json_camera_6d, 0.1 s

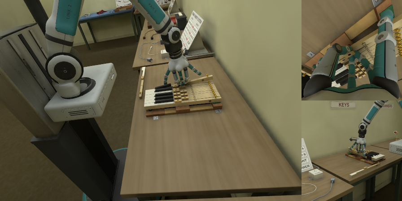R 167 -99 834, 32 74 59, -1 63 -78, 8, tips 0 -13 146, 97 -31 142, 6 10 146, -7 9 146, -89 -29 145. Base. Camera 537, -17 -77 -61
{"arm": {"position": [0.167, -0.099, 0.834], "rotation": [0.949, -0.242, -0.202, -0.007, 0.626, -0.779], "gripper": 0.008, "thumb": [0.000, -0.013, 0.146], "index": [0.097, -0.031, 0.142], "middle": [0.006, 0.010, 0.146], "ring": [-0.007, 0.009, 0.146], "little": [-0.089, -0.029, 0.145]}, "base": [0.000, 0.000, 0.000]}

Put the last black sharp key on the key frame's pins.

{"arm": {"position": [0.167, -0.098, 0.835], "rotation": [0.949, -0.242, -0.202, -0.006, 0.627, -0.779], "gripper": 0.001, "thumb": [0.000, 0.004, 0.135], "index": [0.098, -0.031, 0.141], "middle": [0.001, -0.003, 0.138], "ring": [-0.001, -0.004, 0.138], "little": [-0.089, -0.029, 0.145]}, "base": [0.000, 0.000, 0.000]}
